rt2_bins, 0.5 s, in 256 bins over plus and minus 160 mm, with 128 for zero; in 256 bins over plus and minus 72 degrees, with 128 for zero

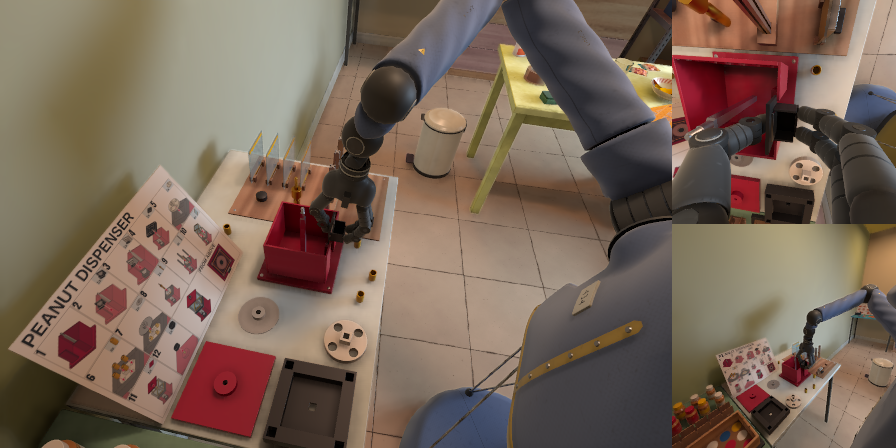R 636 -82 134, 11 3 -99, -95 -29 -11, 31, tips 0 -27 176, 15 26 178, -15 26 178. Base. Camera 402 451 788, 28 -61 -74, -89 -46 5

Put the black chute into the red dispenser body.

0 128 128 117 128 130 128 229 128 128 128 128 128 128 128 128 128 128 128 128
